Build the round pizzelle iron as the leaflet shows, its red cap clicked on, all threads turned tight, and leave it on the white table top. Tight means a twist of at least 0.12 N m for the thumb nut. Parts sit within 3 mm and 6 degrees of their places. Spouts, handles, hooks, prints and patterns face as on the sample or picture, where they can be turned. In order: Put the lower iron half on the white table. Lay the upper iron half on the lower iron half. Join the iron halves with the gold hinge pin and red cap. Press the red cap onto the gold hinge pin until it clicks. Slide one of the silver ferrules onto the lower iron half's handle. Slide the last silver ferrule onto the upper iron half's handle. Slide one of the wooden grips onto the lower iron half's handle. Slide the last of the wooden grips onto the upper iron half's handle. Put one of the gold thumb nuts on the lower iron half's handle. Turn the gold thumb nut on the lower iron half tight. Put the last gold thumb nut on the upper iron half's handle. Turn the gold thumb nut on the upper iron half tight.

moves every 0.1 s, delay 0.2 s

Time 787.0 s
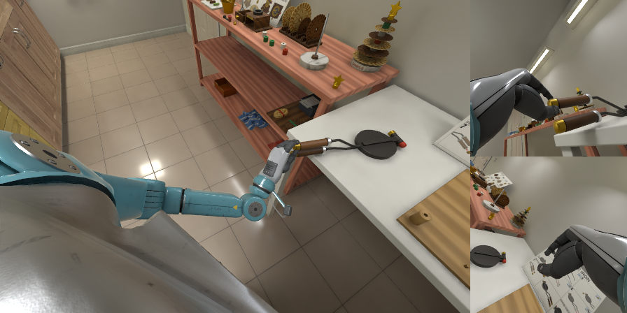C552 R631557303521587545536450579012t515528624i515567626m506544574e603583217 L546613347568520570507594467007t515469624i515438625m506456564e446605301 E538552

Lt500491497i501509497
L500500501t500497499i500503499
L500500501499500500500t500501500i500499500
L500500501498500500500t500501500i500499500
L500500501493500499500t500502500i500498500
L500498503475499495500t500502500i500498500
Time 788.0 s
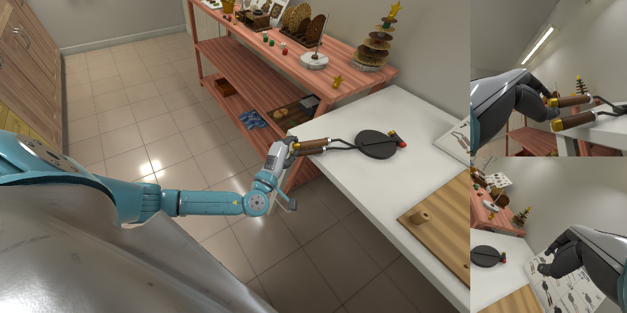C552 R631557303521587545536450579012t515528624i515567626m506544574e603583217 L546613348570538561513576437014t515474624i515434625m506455563e444606298 E538552

L499500504449500489500t500501500m500501507e503494515
L499502504448500489500m500500502e505491519
L500503504446500489500m500500502e505489520
L500503504445500488500m500500502e506489519
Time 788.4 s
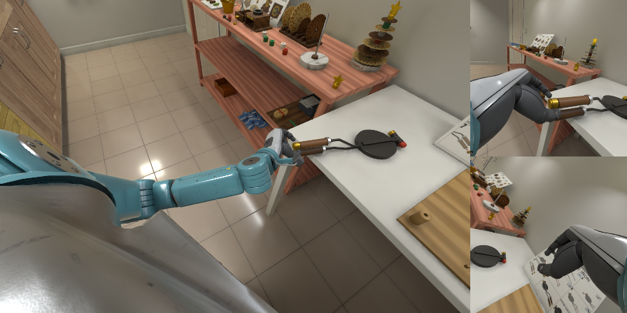C552 R631557303521587545536450579012t515528624i515567626m506544574e603583217 L545612349578558524522509403018t515476624i515429625m506457571e443605300 E538552

L499504503445500488500e508491517
L499504502445500488500m500499501
L500504502449500489500m500499501
L500501500467500493500
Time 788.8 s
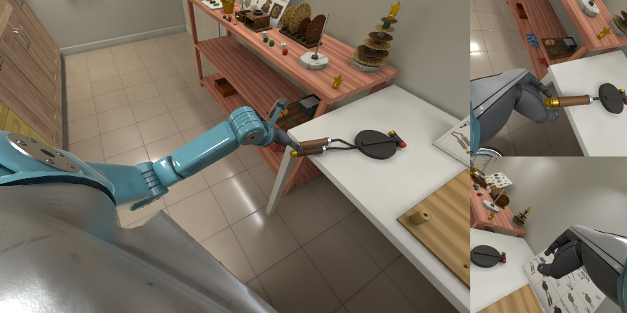C552 R631557303521587545536450579012t515528624i515567626m506544574e603583217 L545614349589540477516427434019t515477624i515429625m506457573e448600309 E538552

hold
L500500499
hold
hold
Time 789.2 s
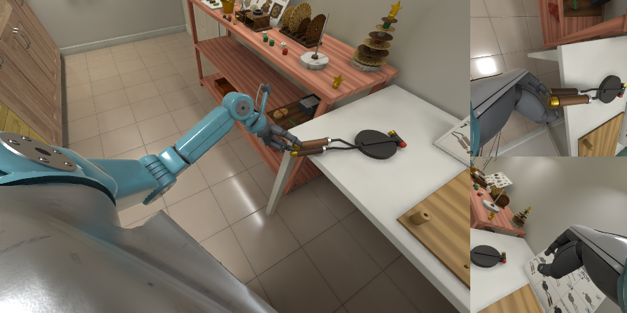C552 R631557303521587545536450579012t515528624i515567626m506544574e603583217 L545613349592520466509406467019t515477624i515429625m506456574e450599310 E538552

Lt500495500i500505500
L500500500501500500500t500490500i500510500
L500500500502500500500t500496499i500503499
L500500499507500501500t500499500i500501500
L500498498525500506500t500497500
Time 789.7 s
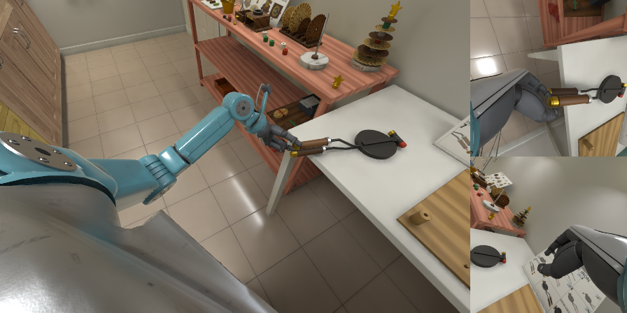C552 R631557303521587545536450579012t515528624i515567626m506544574e603583217 L545613349592521466509406466012t515473624i515434626m506456574e450599311 E538552

L500496498543500510500t500497500i500499500
L501495496552501511500t500496500
L502497495554501512500t500497499i500505499m500500499
L502498495554500512500t500493498i501510498m500500497
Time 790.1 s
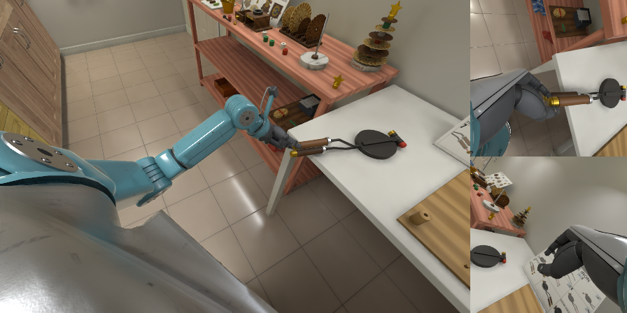C552 R631557303521587545536450579012t515528624i515567626m506544574e603583217 L545613349589539476516424437009t515469624i515434625m506456574e447600309 E538552

L502498495554500511500t501489496i502514496e495510480
L501499495553500511500m500500497e495509481
L501499495552500511500t501489497i502512497m500500497e496508482
L501500496552500511500m500500497e499506487
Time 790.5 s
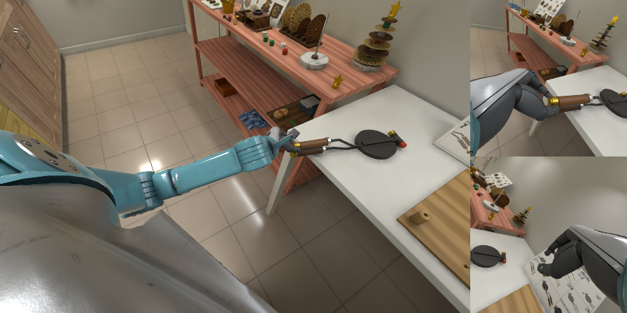C552 R631557303521587545536450579012t515528624i515567626m506544574e603583217 L546613348580558515522495403007t515468624i515436625m506456572e444604302 E538552

L501501496552501511500m500500497e501502495
L501502496553501512500m500500497e506498505
L501502496551501511500e510495512
L501501496533501507500t501487496i501510497m500500497
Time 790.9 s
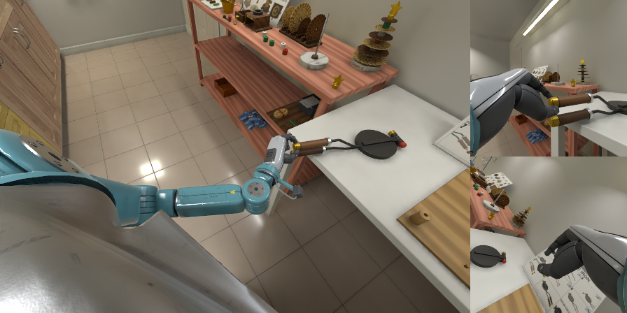C552 R631557303521587545536450579012t515528624i515567626m506544574e603583217 L546613348571544555516566427007t515469624i516437625m506456568e443606297 E538552

L501499498513501502500
Lm500500497
hold
hold
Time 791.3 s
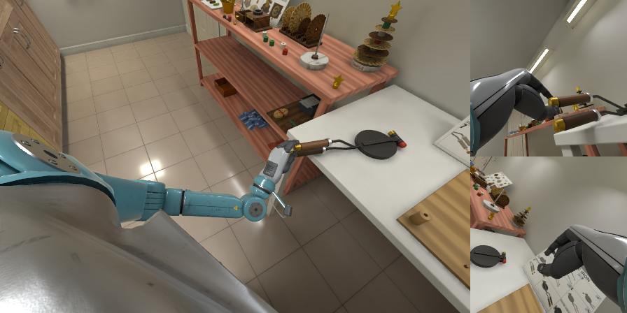C552 R631557303521587545536450579012t515528624i515567626m506544574e603583217 L546613347568520571507594467007t515469624i515437625m507456565e447605300 E538552

hold
hold
L500499501
hold
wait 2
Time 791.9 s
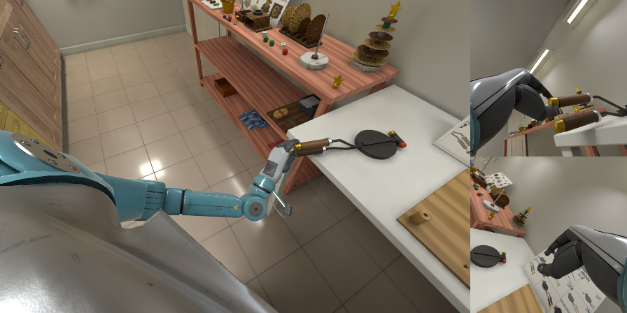C552 R631557303521587545536450579012t515528624i515567626m506544574e603583217 L546613347568520571507594467007t515469624i515437625m507456563e446605300 E538552

Lt501494499i501505499
L500499500499500500500t501500500i500501500
L500499500498500500500t500501500i500499500
L500499500493500499500t500501500i500498500
L500498502475499495500t500500499i500497500
L499496504457499490500t501501499i500496500
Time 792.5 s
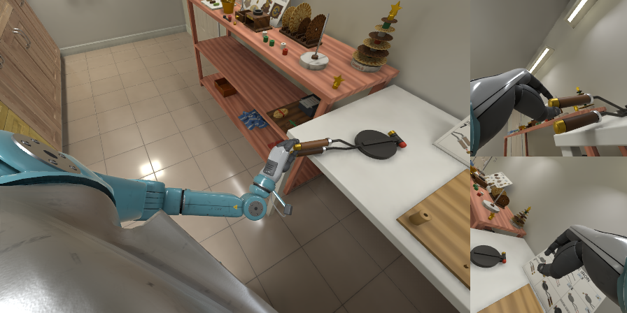C552 R631557303521587545536450579012t515528624i515567626m506544574e603583217 L546613348568523569507592462011t515472625i515437625m507456563e446605300 E538552

L499496504449499488500t501504499i500495500m500501504e493504490
L499497504449500488500t501504500i500496500m500500506e498500500
L499498504449500489500i500497500m500499507e501497508
L499500504448500489500m500500506e504494515
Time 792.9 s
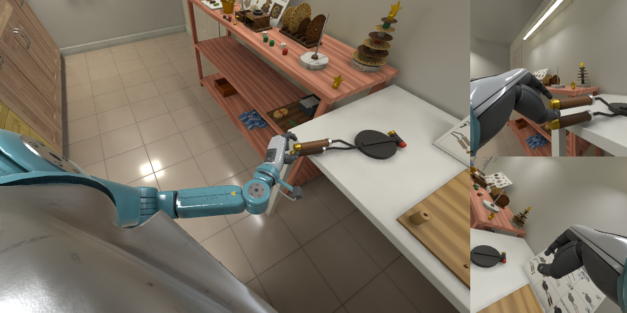C552 R631557303521587545536450579012t515528624i515567626m506544574e603583217 L546612349572549549519554418017t514477624i515432625m507457565e444607296 E538552

L499501504447500489500t502500500m500500505e505492520
L499503504446500489500t501499500e506490521
L499503504446500489500t500499500e507490519
L499504503445500488500e510491517
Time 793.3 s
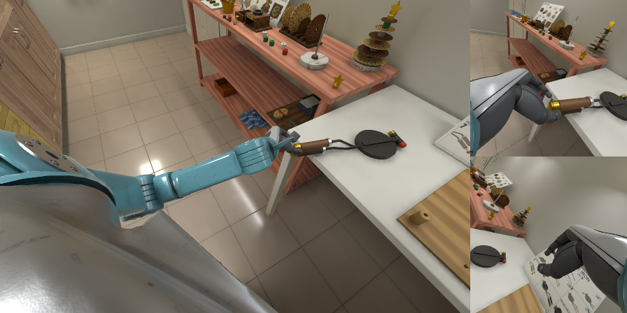C552 R631557303521587545536450579012t515528624i515567626m506544574e603583217 L545612349582557507522480405020t516478624i515430625m507457573e445604301 E538552

L500505502445500488500m500500501
L500504501449500488500
L500501500467500492500
L500499499
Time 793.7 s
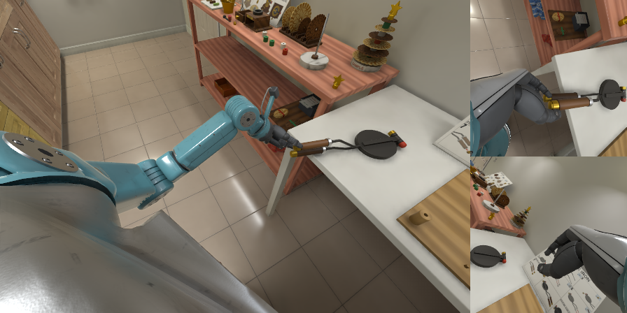C552 R631557303521587545536450579012t515528624i515567626m506544574e603583217 L545613349590531471513415449019t515477624i515430625m507456574e449601308 E538552

hold
hold
hold
hold
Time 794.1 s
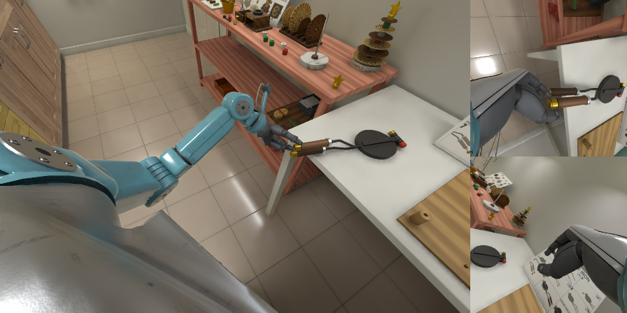C552 R631557303521587545536450579012t515528624i515567626m506544574e603583217 L545613349592520466508406467019t515477624i515430625m507456574e451600310 E538552

hold
L500502499
hold
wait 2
Lt500495500i500504500
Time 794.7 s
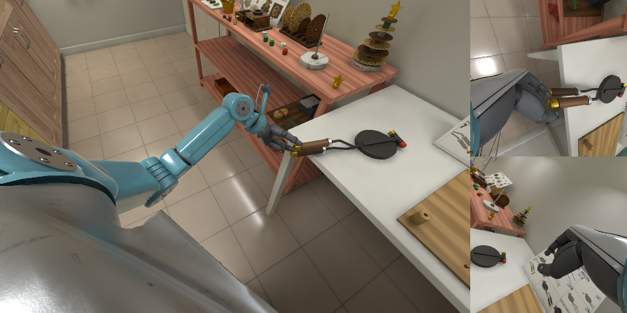C552 R631557303521587545536450579012t515528624i515567626m506544574e603583217 L545613349592521466508406466019t515477624i515430625m507456574e451600309 E538552

Lt500490500i500510500
L500500500502500500500t500497500i500502500
L500499500507500502500i499500500
L500499499524500506500i500504500
L501497498543501510500t500495499i500505499m500500499
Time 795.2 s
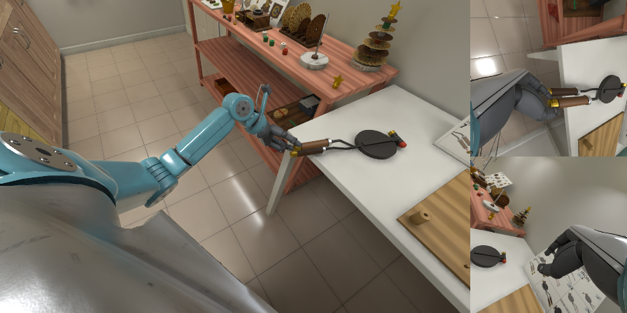C552 R631557303521587545536450579012t515528624i515567626m506544574e603583217 L545613349592521466508407465011t515472624i515436625m507456574e451600309 E538552

L501496496553501512500t500490498i501509498m500500497
L502496495555500512500t501486496i502510496
L502498495554500511500t500488497m500500497
L502499495554501511500t500488497i502510497m500500497e493510480
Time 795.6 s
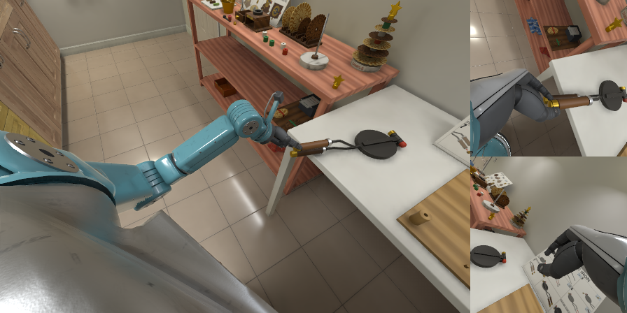C552 R631557303521587545536450579012t515528624i515567626m506544574e603583217 L545613349587547484518439423009t516472624i515438625m507456573e447602307 E538552

L501500495553501512500m500500497e494508480
L501502495552500512500m500500497e496507482
L501504495551500511500i501511497m500500497e499505486
L501505495551500511500e501503495
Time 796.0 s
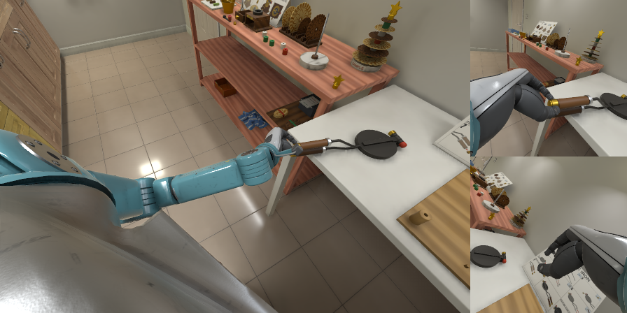C552 R631557303521587545536450579012t515528624i515567626m506544574e603583217 L546612349577558526522515403007t516470624i516439625m507456569e444605299 E538552

L501506496552500512500m500500497e506499506
L502506497550501512500
L501505498533502507500m500500497
L500503500513501503500
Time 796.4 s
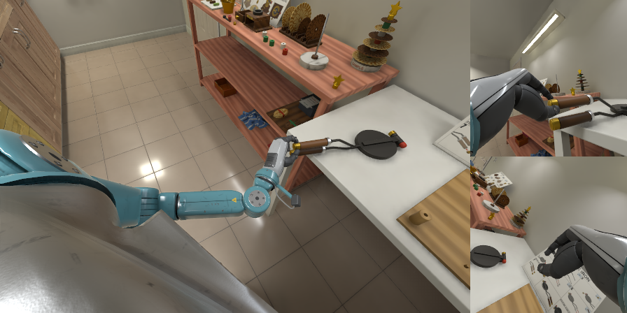C552 R631557303521587545536450579012t515528624i515567626m506544574e603583217 L546612348569535563513580441007t517469624i515438625m507456566e444606297 E538552

L500501501
Lt499495499i501508498m500499499
Lt499498500i501505499
Lm500500501
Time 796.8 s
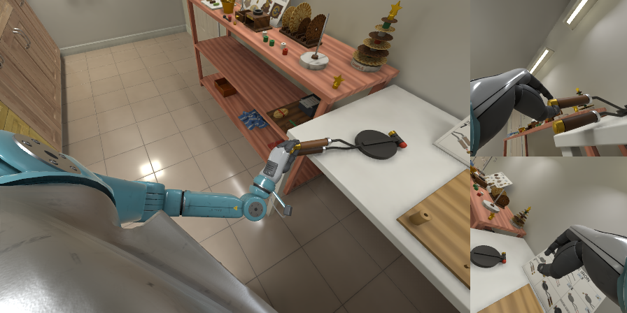C552 R631557303521587545536450579012t515528624i515567626m506544574e603583217 L546613347568520570506594467007t517469624i515438625m507456563e446605299 E538552

Lt499497499i501506498
Lt499498499i500503499
L500501501499500500500t500499500i499500500m500500499
L500500501498500499500t500501500i500499500
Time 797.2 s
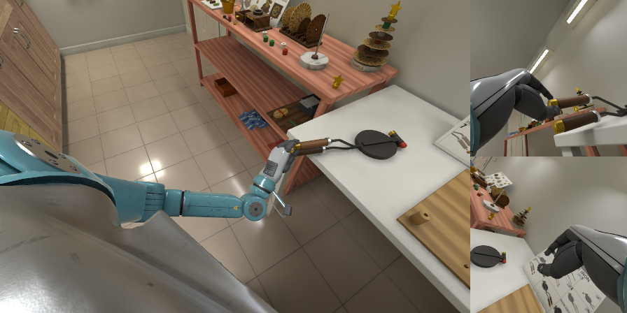C552 R631557303521587545536450579012t515528624i515567626m506544574e603583217 L546613347568520570506594467008t516470624i515438625m507456563e446605299 E538552

L500500501497500499500t500502500i500499500
L500499502486499497500t500503500i500498500
L500497503466499493500t500503500i500498500
L499496504452499490500t499505500i500494500m500500504e492505485
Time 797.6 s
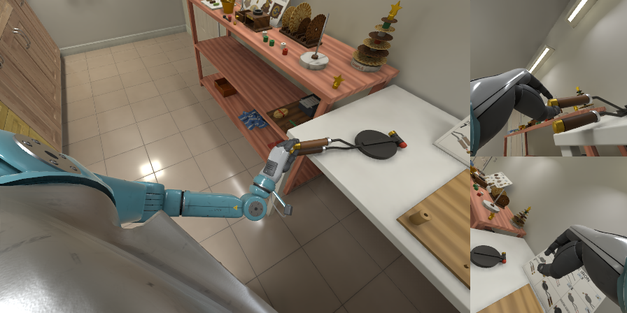C552 R631557303521587545536450579012t515528624i515567626m506544574e603583217 L546613347568522570507593464010t516471624i515435626m507456563e446606299 E538552

L499496504449500488500m500501507e496502492
L499498504449500488500i500497500m499502507e501499502
L499499504449500489500m499500506e504496511
L500500504448500489500m499499505e506493518
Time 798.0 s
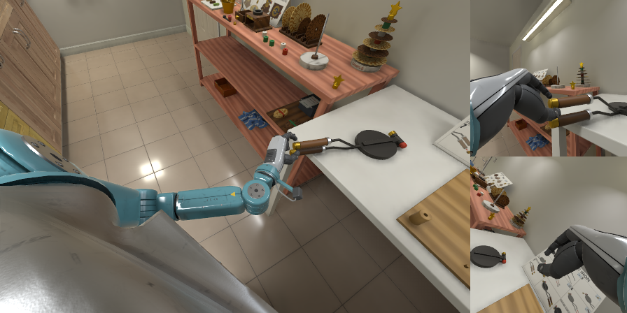C552 R631557303521587545536450579012t515528624i515567626m506544574e603583217 L546613349572549549518555418017t516476624i515430626m507456566e444607295 E538552

L500502504446500489500m500500502e507491521
L499503504445500488500m500500502e508490522
L499504503445500488500
L499504503445500488500
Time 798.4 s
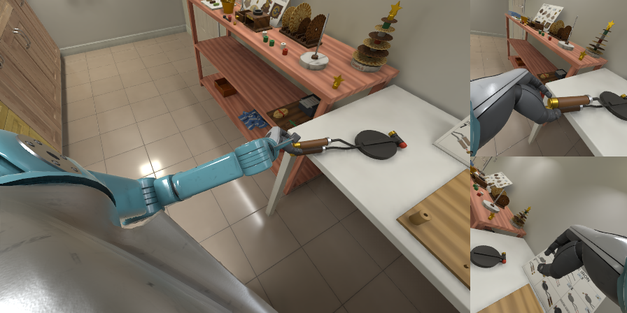C552 R631557303521587545536450579012t515528624i515567626m506544574e603583217 L546613349582557507522480405018t516477624i515429626m506457573e446605301 E538552

L500504502445500488500
L500502501457500490500
L501500500478500495500
hold
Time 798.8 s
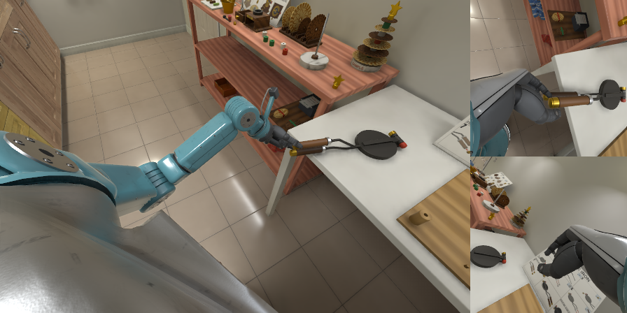C552 R631557303521587545536450579012t515528624i515567626m506544574e603583217 L546614349591531471513415449018t515477624i515429626m506457574e451601307 E538552

L500500499
hold
Lt500498500i500504500
Lt500492500i500506500
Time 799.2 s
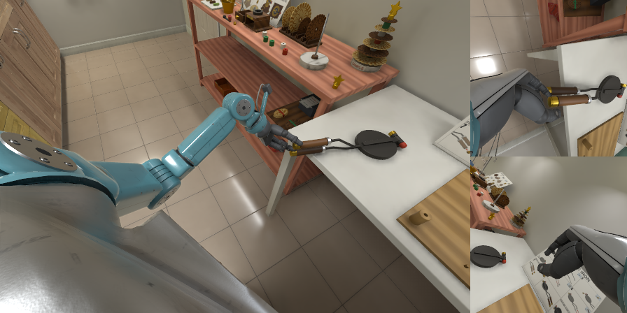C552 R631557303521587545536450579012t515528624i515567626m506544574e603583217 L546613349592520466508406467018t515477624i515429626m506457574e453601308 E538552

Lt500491500i500506500
L500500500502501500500t499496500i500506500
L500500500507501502500t499497500i500505500
L501499499525500506500t500498499i500505498
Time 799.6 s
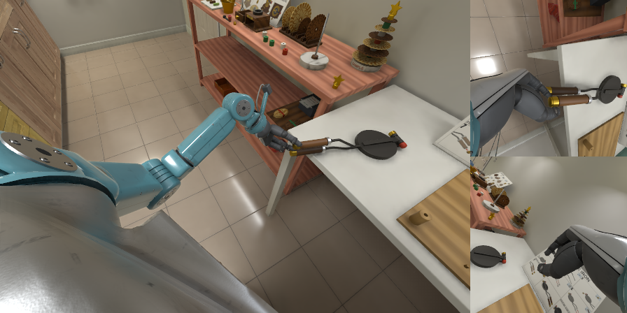C552 R631557303521587545536450579012t515528624i515567626m506544574e603583217 L546613349592521466509406467010t516471624i515434626m506457574e453601308 E538552

L501497497544500510500t501494498i501507497m500500497
L501495496553500511500t501493498
L501495495555501512500t500492498i501507498m500500497
L501496495555501512500t500492498i501509498m500500497
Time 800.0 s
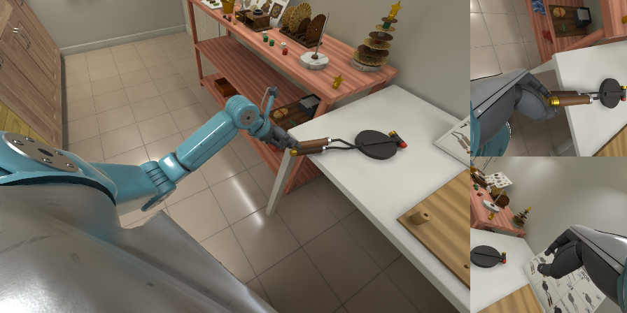C552 R631557303521587545536450579012t515528624i515567626m506544574e603583217 L546614349589539476516424437008t515470624i515437625m506457573e449602307 E538552

L501497496554500511500t501491498i502511497m500500497e492509480
L501498496553500510500t501490497i502512496m500500497e493508480
L501499495552500511500m500500497e495507482
L501500495551500511500t501488497i502512497m500500497e497505487
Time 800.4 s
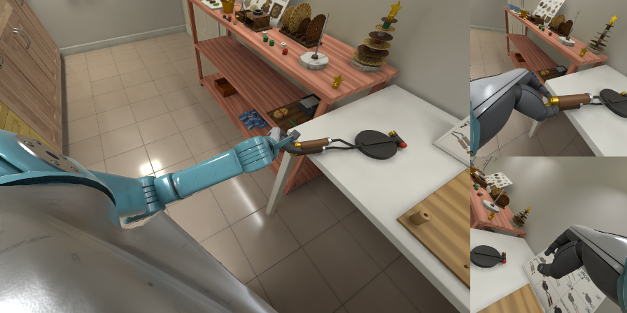C552 R631557303521587545536450579012t515528624i515567626m506544574e603583217 L546613348580559515522496403007t515468624i515437625m506456569e445605299 E538552

L500501496551500511500m500500497e500502496
L500502496553501511500m500500497e504498507
L501502496551501511500e509495515
L501500497533501507500m500499498e508495512
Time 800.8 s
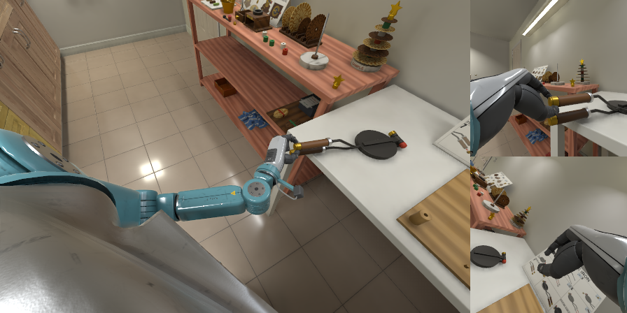C552 R631557303521587545536450579012t515528624i515567626m506544574e603583217 L546614348571544555516566427007t515469624i516438625m506456565e444607294 E538552

L501499499513501502500
hold
hold
hold
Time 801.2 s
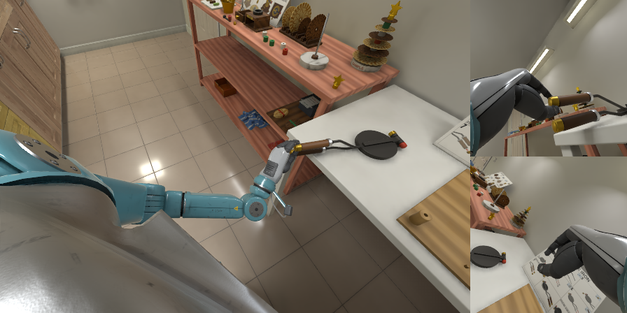C553 R631557303521587545536450579012t515528624i515567626m506544574e603583217 L546614347568520571507594467007t515469624i516438625m506456563e447606298 E538552

L500499500
Lt501490497i501508497
Lt500497499i500503499
L500499500499500500500t500501500i500499500
L500499500498500500500i500498500
L500499500493500499500t500501500i500497500
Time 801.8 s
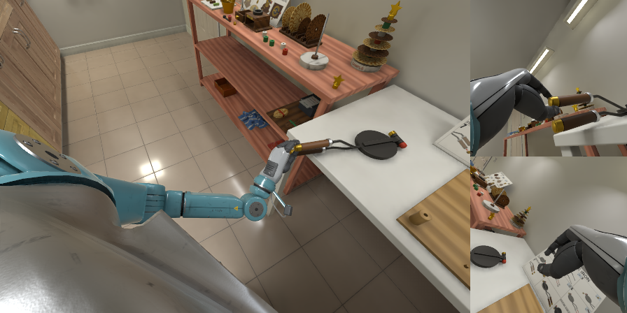C552 R631557303521587545536450579012t515528624i515567626m506544574e603583217 L546613347568520570507594466009t515471624i515438625m506455562e447606298 E538552

L499498502475499495500i500497500
L499496504457499490500t501504499i500494500m500500502
L499496504450499488500t501505499i500494500m500501506e495505486
L499496504449500488500t501504499m500502507e499501497
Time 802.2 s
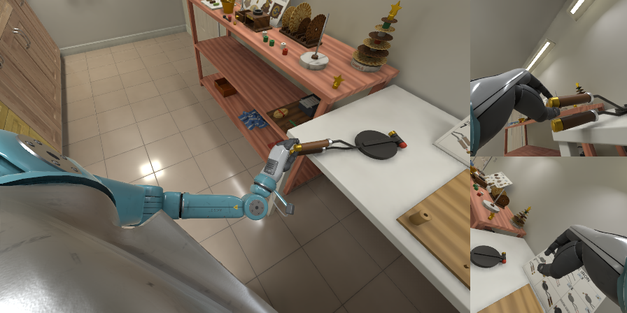C553 R631557303521587545536450579012t515528624i515567626m506544574e603583217 L546613348568530567510587451013t515473625i515436625m506455562e445607296 E538552

L499498504449500489500m500501507e503498507
L499499504449500489500t502499500m500500506e506495515
L499501504448500489500t502498500e507492521
L499502504446500489500t502497500e509490523
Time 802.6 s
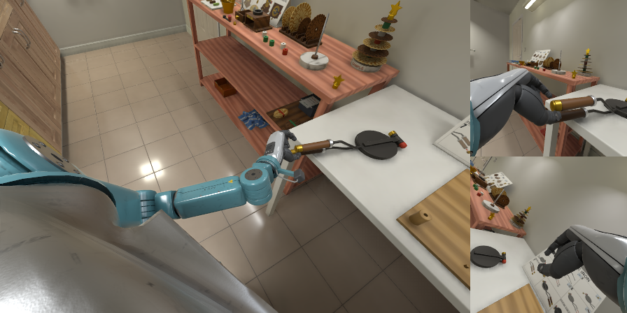C552 R631557303521587545536450579012t515528624i515567626m506544574e603583217 L546613349576555535522529407022t514481624i515430625m506457570e445607294 E538552

L499503504445500488500e510490521
L499504503444500488500
L500504503444500488500t500498500
L500503502448500489500m500500501
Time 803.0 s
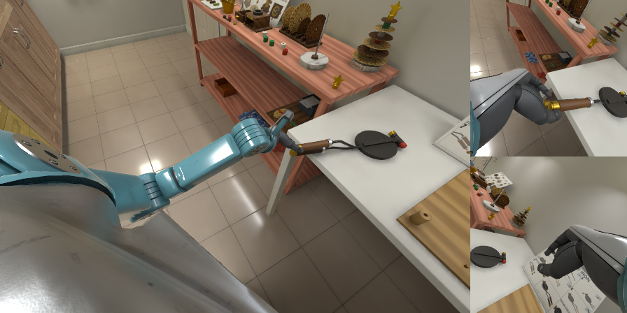C552 R631557303521587545536450579012t515528624i515567626m506544574e603583217 L546613349586551492520452415020t516478624i515429625m506457574e448604303 E538552

L500501500467500492500
L500500499t499500500
hold
hold
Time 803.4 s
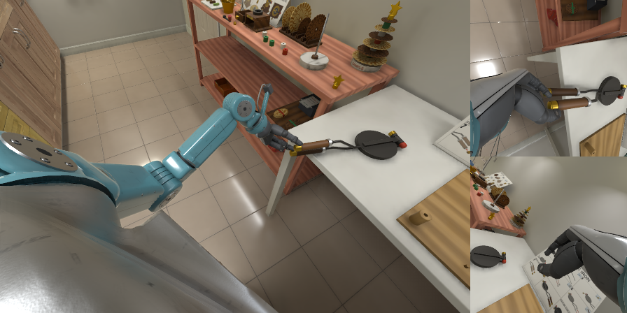C553 R631557303521587545536450579012t515528624i515567626m506544574e603583217 L546613349592521466509407466018t516477624i516429625m506457574e454601307 E538552

hold
Lt500496500i500504500
Lt500490500i500510500
L500500500502500501500t500498500i500502500
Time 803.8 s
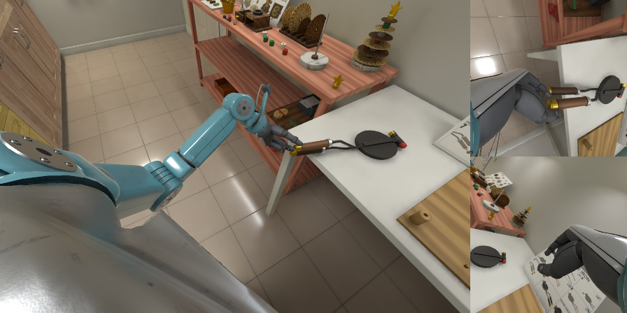C552 R631557303521587545536450579012t515528624i515567626m506544574e603583217 L546613349592520466508406467017t515476624i516430625m506457574e454601307 E538552

L500500500507501502500t500494499i500506499m500500498
L500499499525501506500t501490497i501509497m500500497
L501498497544500510500t501488497i501511497m500500497
L501496496553500512500t501489497m500500497
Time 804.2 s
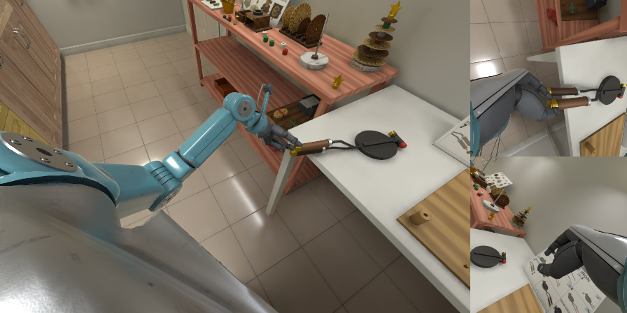C552 R631557303521587545536450579012t515528624i515567626m506544574e603583217 L546613349591526467510410458009t515471624i516437625m506457573e454601307 E538552

L501496495555501512500i501507498m500500497
L502498495555501512500i501508498m500500497
L502500494555500512500t500490498m500500497e490510478
L502500494554500511500m500500497e492509478
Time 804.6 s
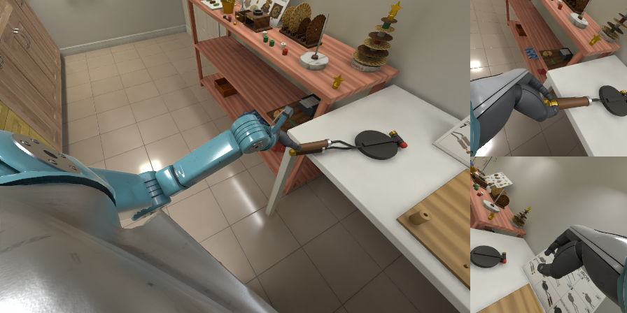C552 R631557303521587545536450579012t515528624i515567626m506544574e603583217 L546613349583555499521466408005t516468623i516439624m507457569e448604303 E538552

L502502494552501511500i502510497m500500497e494507480
L502504494550501511500e496505486
L502505495550501512500t499491497m500500497e499502496
L502506496552500512500e504498508
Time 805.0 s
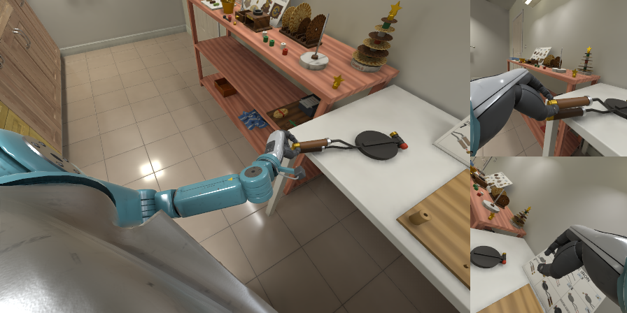C552 R631557303521587545536450579012t515528624i515567626m506544574e603583217 L546612348573550547519551416004t516467624i516439625m507457565e444608293 E538552

L502506496550501511500
L501504497533502507500m500498499
L500503499513501503500
L500501500
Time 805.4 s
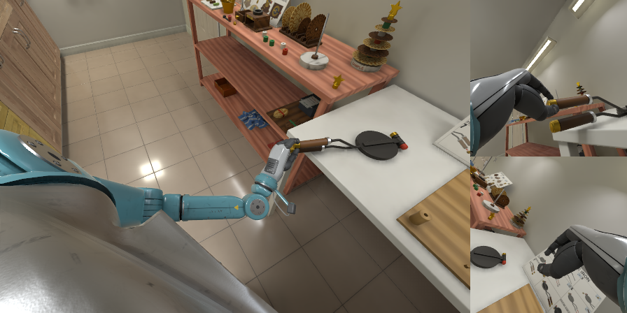C552 R631557303521587545536450579012t515528624i515567626m506544574e603583217 L546613347568523570508592462004t516467623i516439625m507456563e446607296 E538552

hold
hold
hold
hold
